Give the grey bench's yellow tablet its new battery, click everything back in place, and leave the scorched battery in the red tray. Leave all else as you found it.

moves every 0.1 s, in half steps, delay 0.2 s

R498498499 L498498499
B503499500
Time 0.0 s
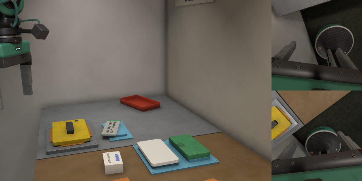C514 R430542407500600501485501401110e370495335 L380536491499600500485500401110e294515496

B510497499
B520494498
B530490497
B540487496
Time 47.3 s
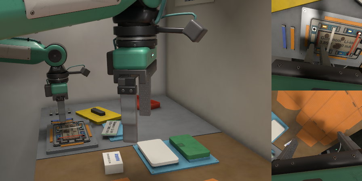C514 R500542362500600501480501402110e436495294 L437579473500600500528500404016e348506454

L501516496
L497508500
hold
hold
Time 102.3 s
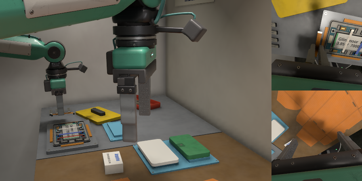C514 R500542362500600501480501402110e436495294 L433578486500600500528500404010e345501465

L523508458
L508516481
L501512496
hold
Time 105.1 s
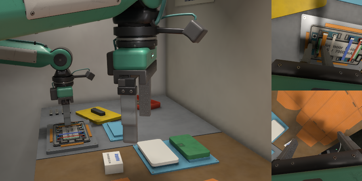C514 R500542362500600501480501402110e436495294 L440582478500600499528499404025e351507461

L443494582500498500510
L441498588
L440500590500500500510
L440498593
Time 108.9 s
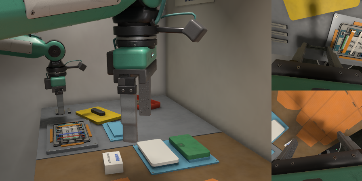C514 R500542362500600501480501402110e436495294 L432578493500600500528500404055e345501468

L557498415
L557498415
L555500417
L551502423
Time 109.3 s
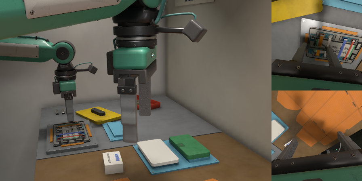C514 R500542362500600501480501402110e436495294 L444578475500600500528500404055e353508461

L542504434
L525512459
L509518484
L498514499
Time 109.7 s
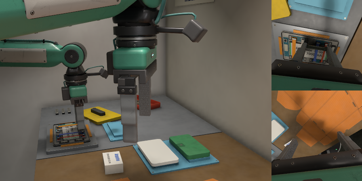C514 R500542362500600501480501402110e436495294 L455578458500600500528500404055e363514453

hold
hold
hold
L498504499
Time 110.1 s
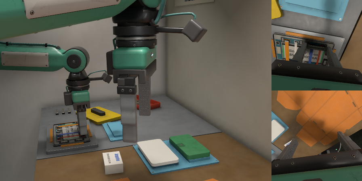C514 R500542362500600501480501402110e436495294 L456581456500600500528500404055e364514452

L498512499
L498516499
L500518500
L498518499
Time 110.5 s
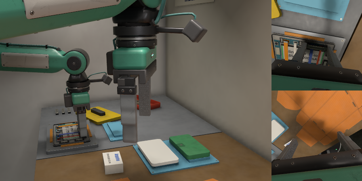C514 R500542362500600501480501402110e436495294 L456583456500600500528500404055e364514452

L498522499
L498524499
hold
hold
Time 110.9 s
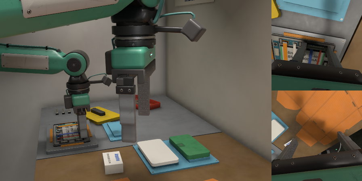C514 R500542362500600501480501402110e436495294 L457584456501600500528500404055e365514452

hold
L498510499500500500500
L498498499
L498494499
hold
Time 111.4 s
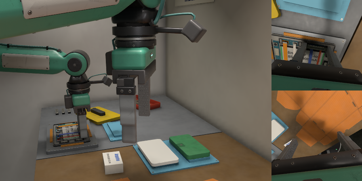C514 R500542362500600501480501402110e436495294 L457584456500600500528500404055e365515452

hold
hold
L498494499500500500510
L498494499500500500507
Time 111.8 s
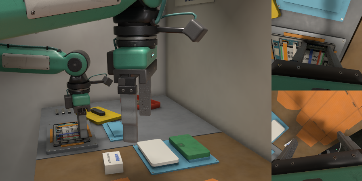C514 R500542362500600501480501402110e436495294 L457584456500600500528500404055e365515452

hold
hold
L499498502
L499488502
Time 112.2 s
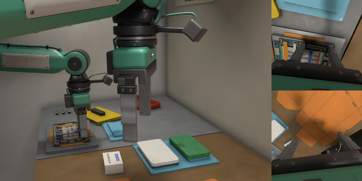C514 R500542362500600501480501402110e436495294 L457583456500600500528500404062e365514452

L494476508
L477480532
L460490562
L449496581
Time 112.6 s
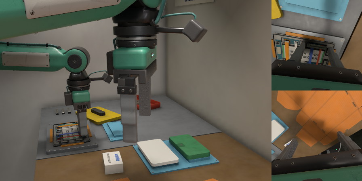C514 R500542362500600501480501402110e436495294 L456581457500600500528500404062e364514452

L444498591
L446500592
L445500593
L443498592
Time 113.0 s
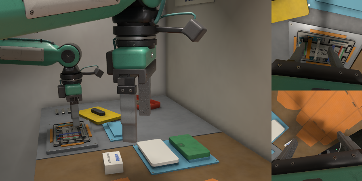C514 R500542362500600501480501402110e436495294 L447579473500600500528500404062e356509460

L443498592
L443498592
L442500594
L444500591e478472531
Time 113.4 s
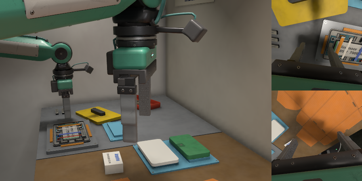C514 R500542362500600501480501402110e436495294 L435579493500600500528500404062e348502470

L444498591
L449500584
L456506572
L473514544
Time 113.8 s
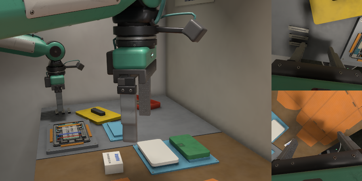C514 R500542362500600501480501402110e436495294 L424579513500600500528500404062e343496478

L488520516
L497514500
hold
L500500497
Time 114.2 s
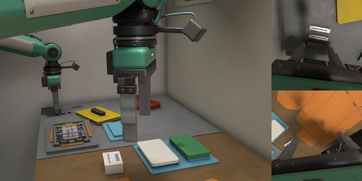C514 R500542362500600501480501402110e436495294 L418583524500600500528500404062e343493482

hold
hold
hold
hold
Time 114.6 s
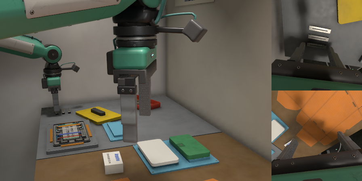C514 R500542362500600501480501402110e436495294 L418583524500600500528500404062e343494482

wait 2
L498504499
L497510498
L497514498
L498514499
L498508499
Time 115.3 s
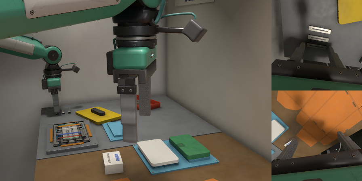C514 R500542362500600501480501402110e436495294 L418585523500600500528500404062e343494481

hold
hold
L498498499501500498478
L498498499
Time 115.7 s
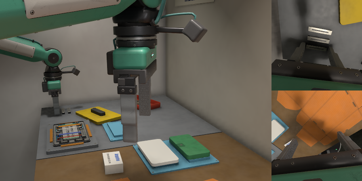C514 R500542362500600501480501402110e436495294 L418587523500600500528500404062e344495481

hold
hold
L498490499
L498478499
L502464487
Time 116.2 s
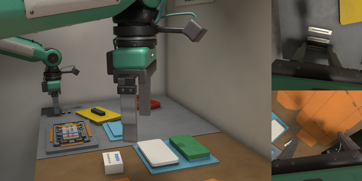C514 R500542362500600501480501402110e436495294 L418587523500600500528500404055e344495481

L507452466
L515458439
L523478413
L531494396
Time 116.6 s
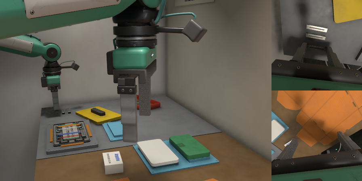C514 R500542362500600501480501402110e436495294 L419580520500600500528500404055e341493480

L531498392e507528446
L530500393e510526445
L530500393e511526447
L529498395e513524448
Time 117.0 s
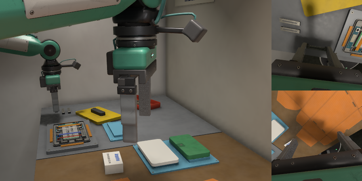C514 R500542362500600501480501402110e436495294 L424577500500600501528501404055e340496471

L529498395e515524445
L530498393e519522442
L530498393e521522444
L528500397e523520445
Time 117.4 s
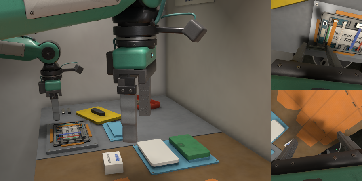C514 R500542362500600501480501402110e436495294 L431578477500600501528501404055e342502459

L526500406497502500500e523518448
L519506430e519514460
L510520463e512508479
L503520490e506504495
